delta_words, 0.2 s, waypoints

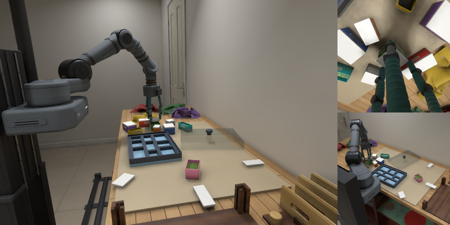R -104 313 1205, 1 100 0, -96 1 -26, 68. Base. Camera 396, -1 23 97, 100 3 0

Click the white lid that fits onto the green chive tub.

R right 3 down 10 away 3 tipaway 0 close 9 B500500500
